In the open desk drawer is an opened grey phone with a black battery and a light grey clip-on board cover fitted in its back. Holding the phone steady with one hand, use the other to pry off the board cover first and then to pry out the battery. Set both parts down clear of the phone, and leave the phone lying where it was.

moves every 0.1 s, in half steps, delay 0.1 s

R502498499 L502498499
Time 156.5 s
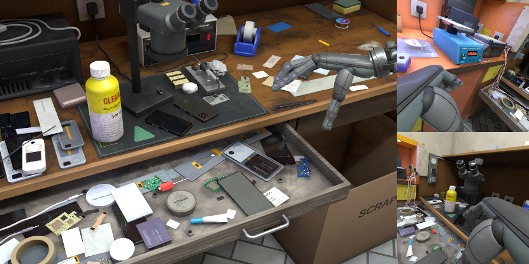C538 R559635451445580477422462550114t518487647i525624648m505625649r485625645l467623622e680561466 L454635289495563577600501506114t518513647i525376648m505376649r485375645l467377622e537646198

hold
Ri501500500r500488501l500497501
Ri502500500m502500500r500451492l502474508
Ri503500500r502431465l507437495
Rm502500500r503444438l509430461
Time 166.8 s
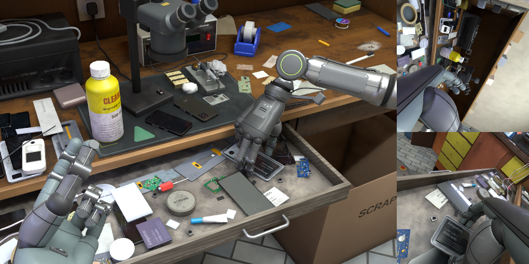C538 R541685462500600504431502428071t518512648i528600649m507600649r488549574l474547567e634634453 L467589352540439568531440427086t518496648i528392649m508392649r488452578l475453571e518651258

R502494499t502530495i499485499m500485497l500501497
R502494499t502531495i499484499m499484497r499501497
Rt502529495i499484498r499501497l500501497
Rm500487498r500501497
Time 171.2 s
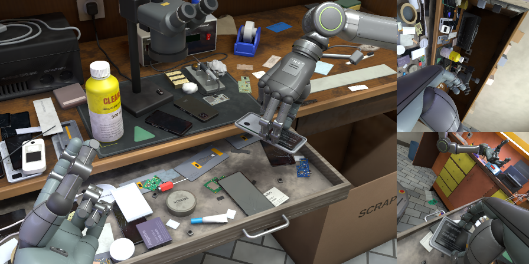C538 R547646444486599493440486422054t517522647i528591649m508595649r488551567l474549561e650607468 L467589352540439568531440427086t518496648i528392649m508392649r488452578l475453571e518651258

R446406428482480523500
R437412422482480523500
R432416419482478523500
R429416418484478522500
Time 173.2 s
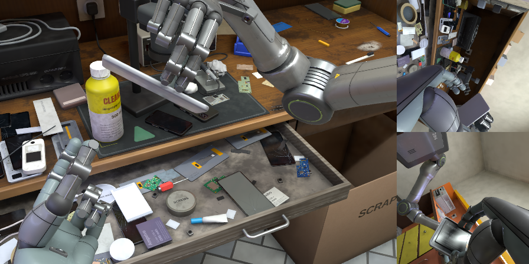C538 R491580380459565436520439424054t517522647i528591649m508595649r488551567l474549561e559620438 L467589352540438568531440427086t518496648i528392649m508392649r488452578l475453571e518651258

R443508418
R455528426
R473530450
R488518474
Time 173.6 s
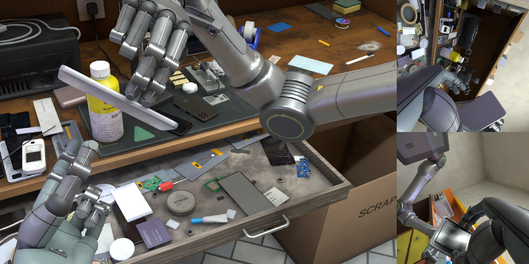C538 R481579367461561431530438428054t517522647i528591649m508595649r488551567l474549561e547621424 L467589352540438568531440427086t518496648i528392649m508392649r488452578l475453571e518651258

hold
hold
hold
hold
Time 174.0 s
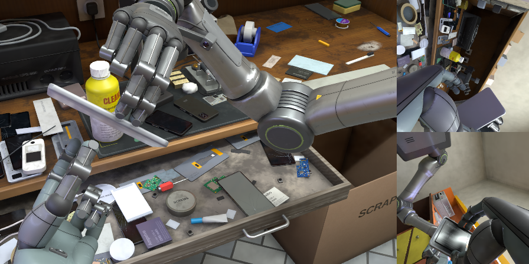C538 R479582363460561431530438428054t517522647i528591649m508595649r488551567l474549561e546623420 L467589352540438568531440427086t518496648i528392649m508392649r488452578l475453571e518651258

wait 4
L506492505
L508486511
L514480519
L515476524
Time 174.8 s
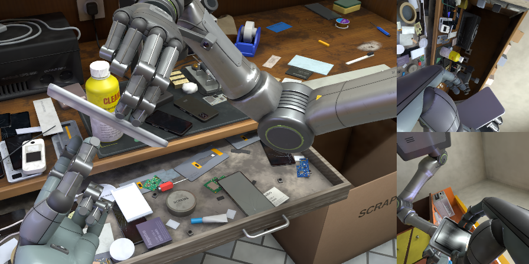C538 R479582363460561431530438427054t517522647i528591649m508595649r488551567l474549561e546623420 L467588353540438568531440427086t518496648i528392649m508392649r488452578l475453571e518651259

L518474527502502499500
L518474527
L518476524
L514478519
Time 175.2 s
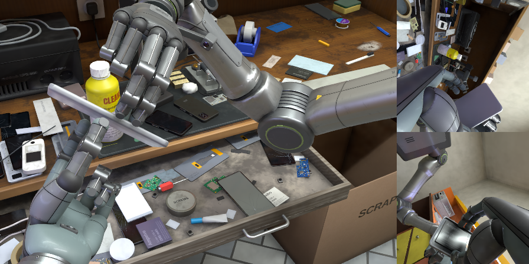C538 R479582363460561431530438427054t517522647i528591649m508595649r488551567l474549561e546623420 L470585357540438567531440426086t518496648i528392649m508392649r488452578l475453571e518650264

L510484513
hold
L504496502
hold
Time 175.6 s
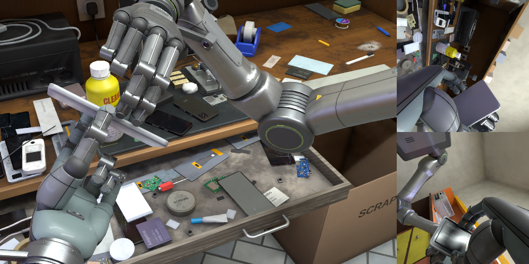C538 R479582364460561431530438428054t517522647i528591649m508595649r488551567l474549561e546623420 L471582359540438567530440426086t518496648i528392649m508392649r488452578l475453571e518650267

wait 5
Lt500496500i500502500m500504500
Lt500495500i500504500m500505500
Lt500495500m500505500
Lt500495500i500504500m500505500
Lt500496500i500504500m500505500
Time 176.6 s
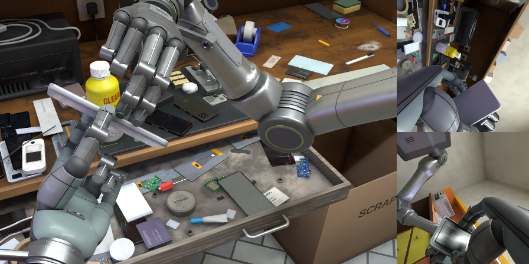C538 R479582363460561431530438428054t517522647i528591649m508595649r488551567l474549561e546623420 L471583359540438567530440426078t518492648i528396649m508397649r488452578l475453571e518650267

Lt500496500i500504500m500505500
Lt500501500i500504500m500499500
Li500499500m500499500
Lt500484499i500506500m500508499r500500499l500500498
Lt502467496i499515499m500517497r500500496l500500497
Lt503456490i498522497m499522495l501500497
Lm499522495r500500496l501499497
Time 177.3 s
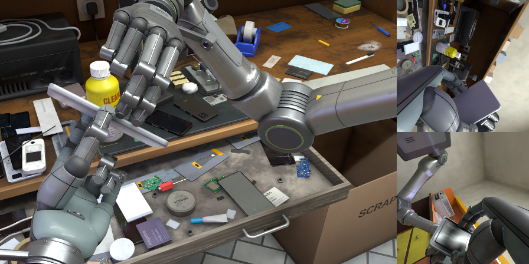C538 R479582363460561431530438428054t517522647i528591649m508595649r488551567l474549561e546623420 L471583359540438567530440426069t518487648i528400650m508400649r488452577l474453570e518650267

Lt503456489i498523496m499524494r500500497l501499497
Lr500500497l501499497
Li499523497r500499497l500499497
hold
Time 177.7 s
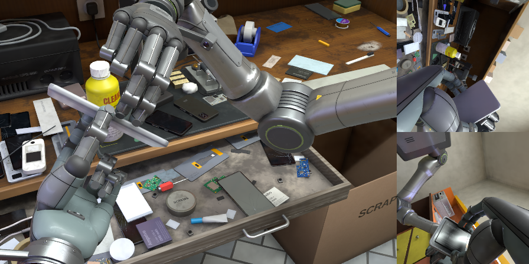C538 R479582363460561431530438428054t518522647i528591649m508595649r488551567l474549561e546623420 L471583359540438567531440426067t518486648i528401649m507401649r489452571l475451564e518650267

Lr500499497l500500497
hold
Lr499499498l500499498
hold
Lr500498498l500499499
Rt502522495i499491498m500487497
Rt501511499i500497500m500493499r501498503l501499502
Rt500497500i500504500m500501500r501497508l501498507
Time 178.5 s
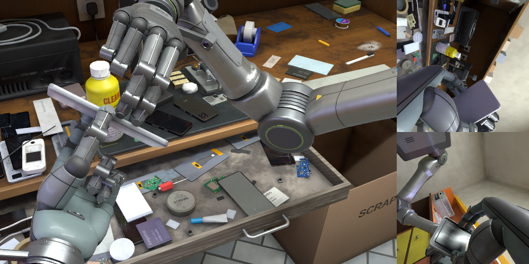C538 R479582363460561431530438428054t518522647i528591649m508595649r488551567l474549561e546623420 L471583359540438567530440426067t518486648i528401649m507401649r488449567l474450561e518650267

Rt500492500i500506500m500503500r500497510l501498509
Rt500491500i500507500
Ri500503500l500499503
Rt500498500r500500501
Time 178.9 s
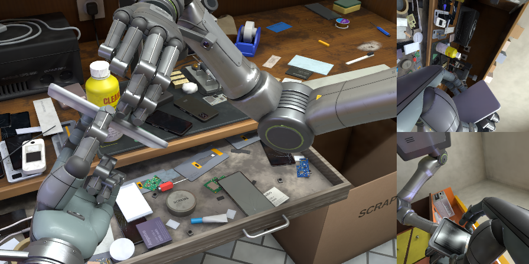C538 R479582363460561431530438428066t518514648i528598649m508597649r488547578l475547570e546623420 L471583359540438567531440426067t518486648i528401649m507401649r488449567l474450561e518650267

hold
Rt500501500
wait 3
R504496502
R509490508
R512482516
R513476520
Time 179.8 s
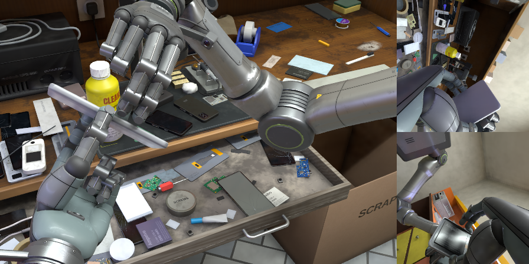C538 R480581364460561431530438428066t518514648i528598649m508598649r488547578l474546571e546622420 L471583359540438567531440426067t518486648i528401649m507401649r488449567l474450561e518650267

R506472521
R495470516503500500500
R486470511
R480472507504500502500
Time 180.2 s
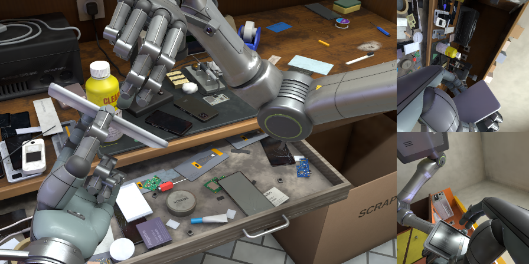C538 R480577368460561432530438427066t518514648i528598649m508598649r488547578l474546570e546619424 L471583359540438567531440426067t518486648i528401649m507401649r488449567l474450561e518650267

R482478503504500502500
hold
hold
R500496500
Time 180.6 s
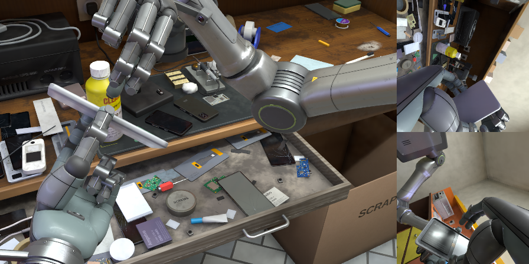C538 R477574368460562433531440426066t518514648i528598649m508598649r488547578l474546570e543615425 L471583359540438567531440426067t518486648i528401649m507401649r488449567l474450561e518650267

hold
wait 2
Rt500499500i500501500m500499500
Rt500494501i498508501m499488497
Rt500484501i494517501m498465476
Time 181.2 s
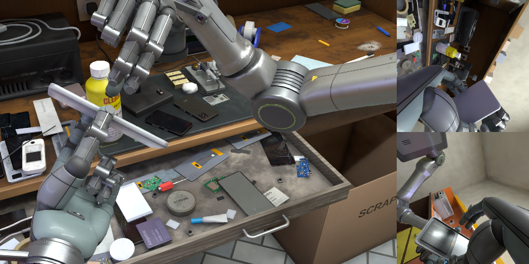C538 R477574369460562433531440426067t518513648i528599649m508597649r488547578l474546570e543614425 L471583359540438567531440426067t518486648i528401649m507401649r488449567l474450561e518650267

Rt500478500i493518500m499459454
Rt501481498i493516497m501473450
Rt500490498m501490468
Rt500496499m501499488
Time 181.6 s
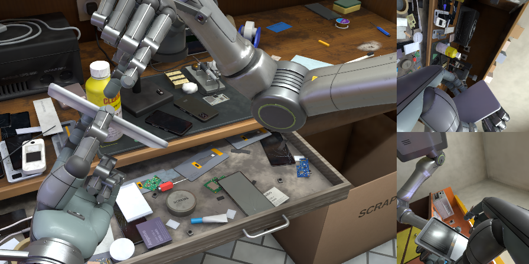C538 R477574369460562433531440426080t518489648i519621649m507553596r488547578l474546570e543614425 L471583359540438567531440426067t518486648i528401649m507401649r488449567l474450561e518650267

Rm500500495
Rm500500498
hold
Rt500501500i499494501
Rt500504501i499490501
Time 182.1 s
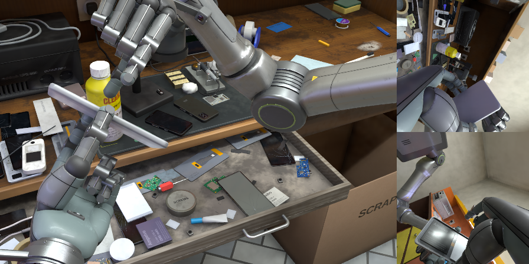C538 R477574369460562433531440426083t518487647i518623648m507552589r488547578l474546570e543614425 L471583359540438567531440426067t518486648i528401649m507401649r488449567l474450561e518650267

R500498497t500507501i500488501
R499498496t500510501i500489501
R498498497500502503500t500511500i500490500
R498498497t500510500i500490500
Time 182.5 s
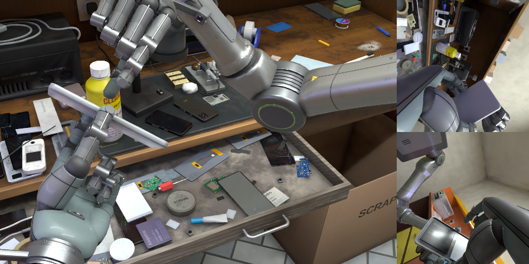C538 R477574368460562433531440426065t518497648i518608649m507552589r488547578l474546570e543614425 L471583359540438567531440426067t518486648i528401649m507401649r488449567l474450561e518650267

R498498497498502504500t500510500i500490500
R498498497498502504500t500510500i500489500
R496498495t500511500i500489500
R496498495500502503500t500510500i500495500
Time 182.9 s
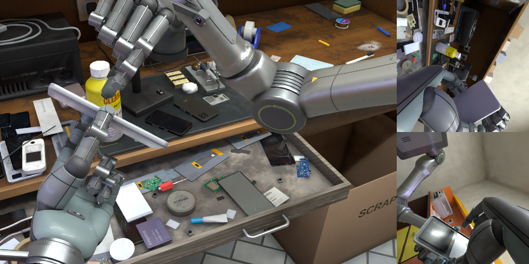C538 R476574368458561433531440426045t518510648i518594649m507552589r488547578l474546570e543615425 L471583359540438567531440426067t518486648i528401649m507401649r488449567l474450561e518650267

R496498495500504503500t500510500i500495500
R498498497t500499500i500499500
R498498497500502503500t500502499i500493499m500500498r500501499l501501499
R498498497500502503500t500501500i500498500m501500500r500500501l501500500
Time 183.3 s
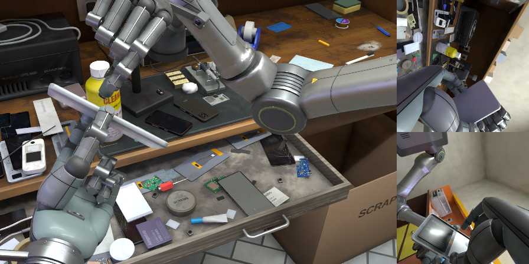C538 R475574368456560433531440426035t518517648i518589649m507552588r488547578l474546570e543615424 L471583359540438567531440426067t518486648i528401649m507401649r488449567l474450561e518650267

R498498497498502504500t500505500m500500501r500500501
R496498495t500505500m500500501l500500501
R498498497498502504500t500502500i500498500
R496498495t500505499i500494499m500500497r500501497l500501498
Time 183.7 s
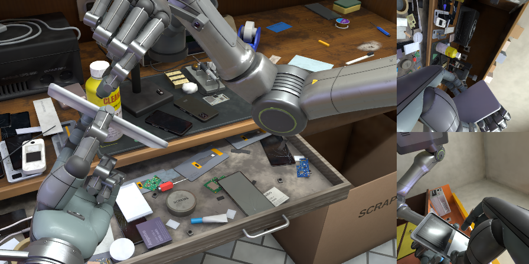C538 R474574367454559433531440426029t518523648i518587649m508552588r488548579l475546571e543616424 L471583359540438567531440426067t518486648i528401649m507401649r488449567l474450561e518650267

R498498497500504503500t500501500i500501500m500501500r500501500l501500500
R498498497t500501500i500502500m500500501r500500501l500500501
R498498497500502503500
R498496497500502503500
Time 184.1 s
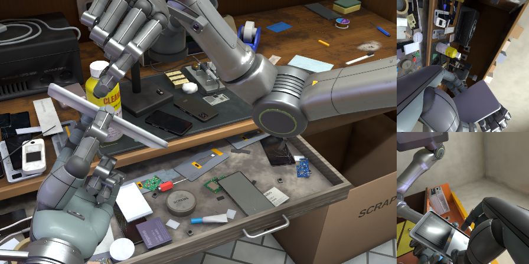C538 R473574367452558434530440426027t518524648i518587649m508552588r488548579l475547571e543616423 L471583359540438567531440426067t518486648i528401649m507401649r488449567l474450561e518650267

R498498497
R498498497498502501500 Lt505456489i498523497m500523495r499499500
R500498497
hold
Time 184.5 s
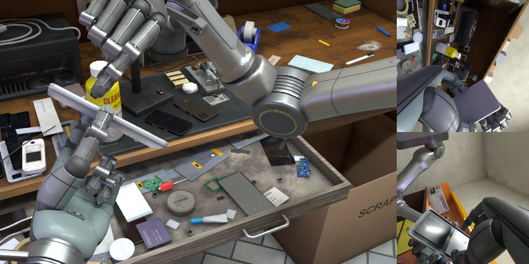C538 R472574367451557434530440426027t518524648i518587649m508552588r488548579l474547571e543617423 L471583359540438567531440426067t519486648i528401649m508401649r488449567l474450561e518650267

hold
R501502494498500504500
R500506490496500505500
R498510487
R496510485
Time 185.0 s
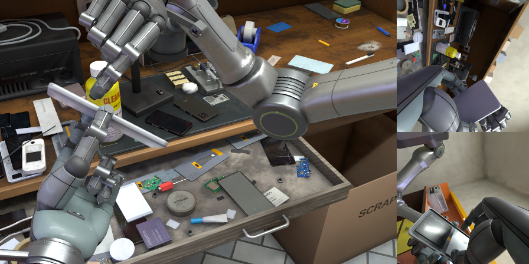C538 R472574366450555433531440427027t518524648i518587649m508552588r488548579l474547571e544618422 L471583359540438567531440426067t519486648i528401649m508401649r488449567l474450561e518650267

R496508488498500501500
R496508488
hold
R500504493
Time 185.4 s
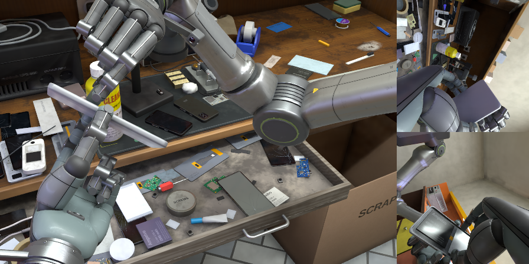C538 R471576364450554433532439427027t518524648i518587649m508552588r488548579l474547571e544619420 L471583359540438567531440426067t519486648i528401649m508401649r488449567l474450561e518650267

hold
Lt503456489
hold
L504496502
Rt500500501
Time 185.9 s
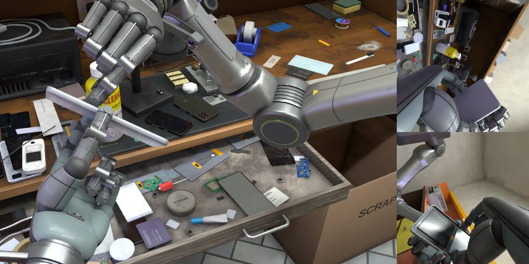C538 R471576364450554433532439427027t518524648i518587649m508552588r488548579l474547571e543620420 L471583359540438567531440426067t519486648i528401649m508401649r488449567l474450561e518650267

Ri499501501
hold
R499500496500500500500
R498502494502500499500
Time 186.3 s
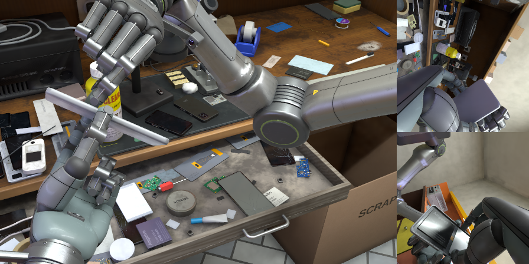C538 R471576364450555433532439427028t518524649i518588650m508552588r488548579l474547571e543620420 L471583359540438567531440426067t519486648i528401649m508401649r488449567l474450561e519650267

Ri500499499
hold
Rt501500499
hold
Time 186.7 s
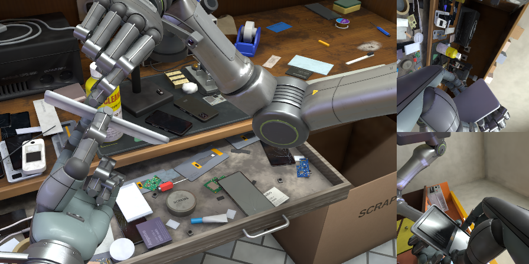C538 R470577364450555433531440427028t518524649i518587649m508552588r488548579l474547571e543619419 L471583359540438567531440426067t519486648i528401649m508401649r488449567l474450561e519650267

hold
Ri501499500 Lt502457489
Rt501503500i501498500r500500499l501500499
Rt501507499i501494499m500500497r500500497l501500497
Rm500500496r500500496
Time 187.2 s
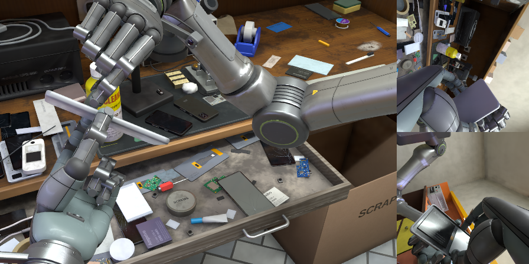C538 R470577363450555433532440427025t518526647i518586649m508552588r488548578l475547570e543619419 L471583359540438567530440426067t518486648i528401649m508400649r488449567l474450561e519650267

R500500497500502500500m500500496r500500496l501500497
Ri500497500m500500496r500500497l501500497
Rm500500496r500500497l500500497
Rm500500496r500500497l500500497
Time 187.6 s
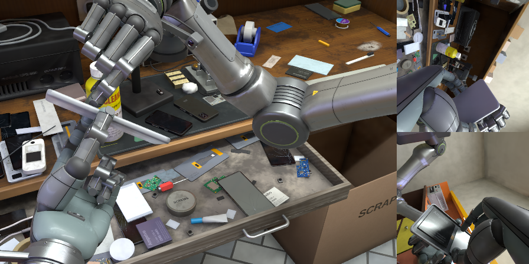C538 R470577363450555433531440427023t518527647i518584649m508552582r488548573l475547566e543620419 L471583359540438567531440426067t517486648i528401649m508401649r488449567l474450561e519650267

Rt500504500m500500496r500501497l500501497
Rr500501497
Rm500501498
Rr499501498l500501499
Rm500501499r499502499
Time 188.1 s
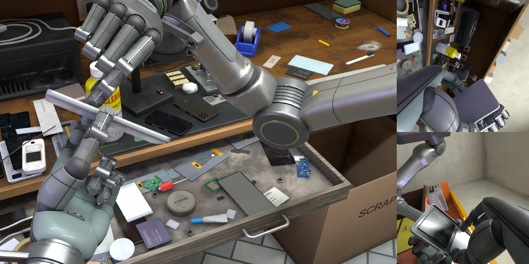C538 R470577363450555434531440427023t518527648i518584649m508553577r488550569l474549562e543620419 L471583359540438567531440426067t517486648i528401649m508401649r488449567l474450561e519650267

hold
hold
Rm500500501
Rr500500501l500500501
Rm500499502 Lt505457489
Rr500500502
Rl501499501
Rm500500501
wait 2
R502498499500502503500
R504498499498502504500
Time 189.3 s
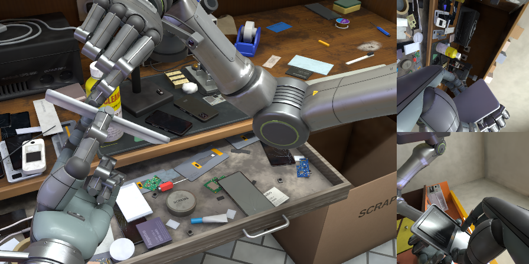C538 R470577363450555434531440426023t518527648i518584649m508552580r488550571l474548564e543620419 L471583359540438567531440426068t518486648i528401649m508401649r488449567l474450561e519650267

R504498499498502504500m500500499r500500499l500501500
Rl500501499
hold
Rm500501499r500500499
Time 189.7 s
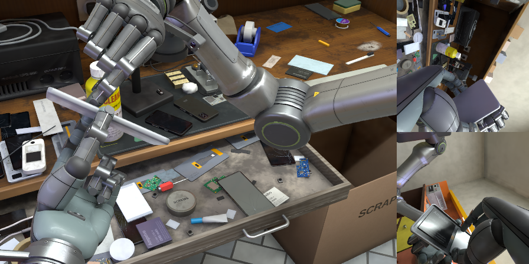C538 R470577364448554434531440427023t518527648i518584649m508553578r488550570l474549563e544621419 L471583359540438567531440426068t518486648i528401649m508401649r488449567l474450561e519650267

Rr500500499
Rm500500499
Rm500500499l501500499
Rr500501499
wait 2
R504498499499504506500
R506498501497506510500
R506498501496506508500
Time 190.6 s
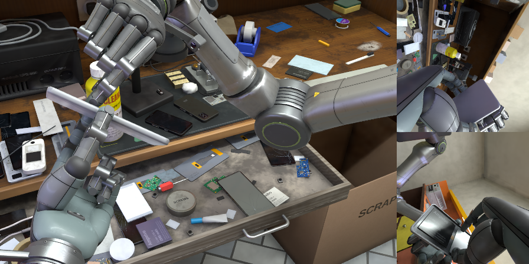C538 R471577364447553434531440426023t518527648i518584649m508553577r488551569l475549562e544621420 L471583359540438567531440426067t518486648i528401649m508401649r488449567l474450561e519650267

R506498501496504505500
hold
hold
hold
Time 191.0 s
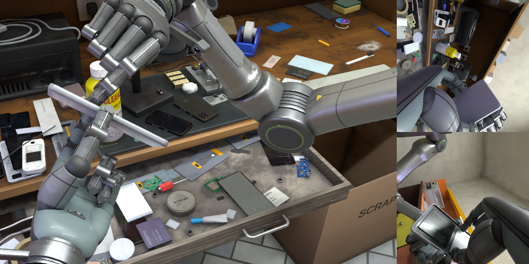C538 R471576364444550435531439427023t518528648i518584649m508553577r488551569l475549562e546623420 L471583359540438567531440426067t519486648i528401649m508401649r488449567l474450561e519650267

R504498499498502504500
R504498499498504507500
R506498501r500500499
R504496499
R504496499500502503500
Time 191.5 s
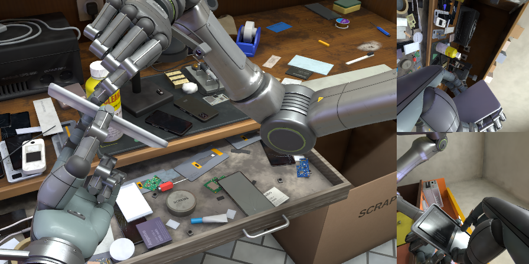C538 R471576364441548435531439427023t518528648i518584649m508553577r488551568l475549562e548624420 L471583359540438567531440426067t519486648i528401649m508401649r488449567l474450561e519650267

hold
hold
hold
Rt500505500i500496500
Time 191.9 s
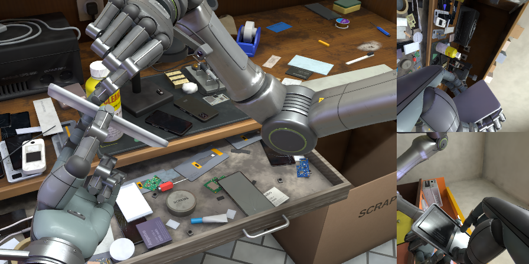C538 R471576364440548435531440427020t518530647i519581648m508553577r488551568l475549562e548624420 L471583359540438567531440426067t519486648i528401649m508401649r488449567l474450561e519650267

hold
Rt499498501i499502501m500499511r500497510l500498509
Rt499500501i499501501
Rt500503500i500497500
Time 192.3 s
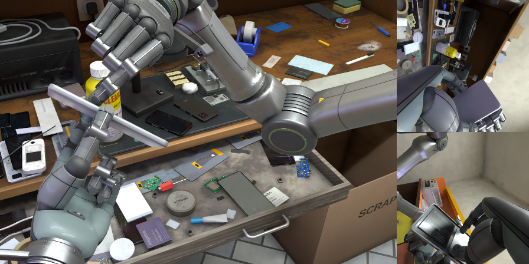C538 R471576364440548435531440427015t518533648i518579649m508552580r488549571l475548564e548624420 L471583359540438567531440426067t519486648i528401649m508401649r488449567l474450561e519650267

Rt500506500i500495500
Rt500506500i500495500
Rt500504500i500496500
Rt500505500i500495500
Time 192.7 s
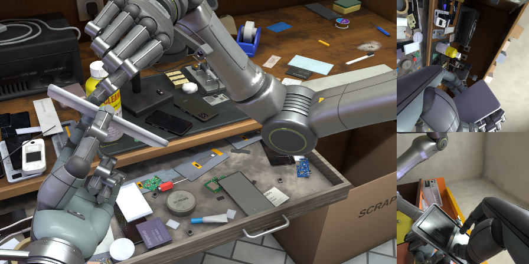C538 R471576364440548435531440427008t518538648i518575649m508552588r488548578l474547571e548624420 L471583359540438567531440426067t519486648i528401649m508401649r488449567l474450561e519650267

Rt500505500i500495500
Rt500505500i500495500
Rt500505500i501494500
Rt500505500i500495500
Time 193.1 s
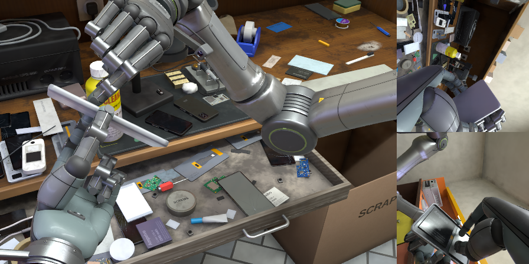C538 R471576364440548435531440427000t518543648i519569650m508552588r488548578l474547571e548624420 L471583359540438567531440426067t519486648i528401649m508401649r488449567l474450561e519650267

Rt500498500i500502500
R503496500t500492500i499507500
Rt500489500i499511500
R504494502t500489500i499511500
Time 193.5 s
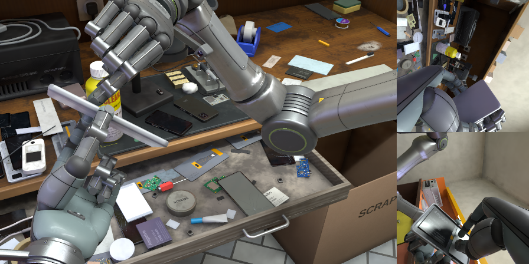C538 R471576364440548435531440427004t518540648i519571649m508552588r488548578l474547571e548624420 L471583359540438567531440426067t519486648i528401649m508401649r488449567l474450561e519650267

R504494502500498497500t500489500i499511500
R504494502502494493500t500489500i499510500
R501496502504490489500i500507500
R500496500506488485500
